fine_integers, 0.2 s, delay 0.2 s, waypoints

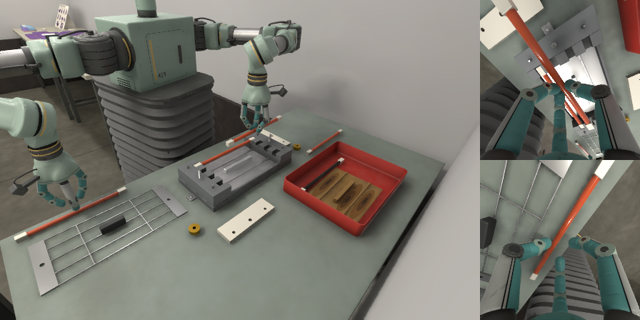R 188 -468 44, 0 0 -100, -98 20 0, 33, tips 0 -24 147, 21 12 146, -21 12 146. L 439 41 129, 3 0 -100, 98 -20 3, 5, tips 0 17 147, 5 -5 146, -6 -4 145. Base. Camera 809 -618 525, -44 69 -58, 83 56 3
18822,-46772,4383,19847,-24335,39,3297,0,-2446,14687,2122,1223,14618,-2124,1221,14644,43914,4064,12930,24221,19685,293,481,0,1699,14662,464,-476,14566,-619,-437,14450,0,0,0

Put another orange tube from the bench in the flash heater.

18827,-46763,4387,19851,-24338,40,3358,0,-2448,14703,2057,1219,14609,-2139,1219,14640,41830,-4405,10104,24353,19915,-57,143,0,53,13830,-1308,724,13194,1040,587,13246,10,19,1
